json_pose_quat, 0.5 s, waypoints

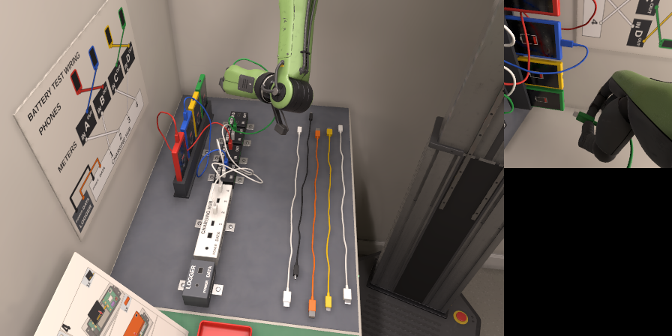R 28 -598 228, -79 -41 -46, 38 -91 16, 0, tips 18 37 106, 19 55 108, 7 45 62, -10 43 55. Base. Camera 786 -200 824, -62 -30 -73, -43 90 0
{"arm": {"position": [0.028, -0.598, 0.228], "rotation": [0.167, 0.845, 0.128, -0.491], "gripper": 0.000, "thumb": [0.018, 0.037, 0.106], "index": [0.019, 0.055, 0.108], "middle": [0.007, 0.045, 0.062], "ring": [-0.010, 0.043, 0.055]}, "base": [0.000, 0.000, 0.000]}

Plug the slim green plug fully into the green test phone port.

{"arm": {"position": [-0.049, -0.664, 0.245], "rotation": [0.154, 0.759, 0.144, -0.616], "thumb": [0.019, 0.051, 0.097], "index": [0.021, 0.042, 0.099]}}
